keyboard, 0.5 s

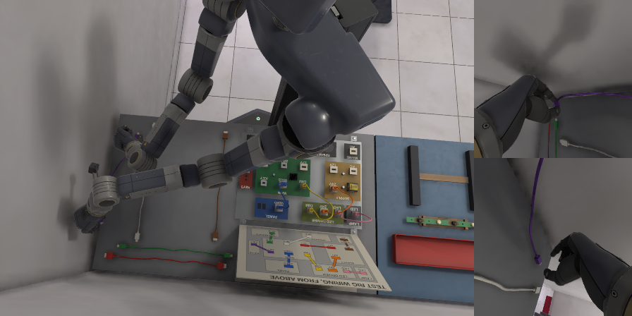R -373 1159 371, 12 76 63, -98 0 19, 17, tips 15 24 124, 15 70 126, 6 43 74, -10 41 66, -22 39 60. L -442 1084 66, 6 99 -13, 92 0 39, 2, tips 15 -35 124, 16 -59 125, 6 -44 65, -10 -42 58, -22 -41 53. Base. Camera 1206, 1 97 24, 100 -1 0

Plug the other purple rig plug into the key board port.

R> a1 f4 x1 L> x2
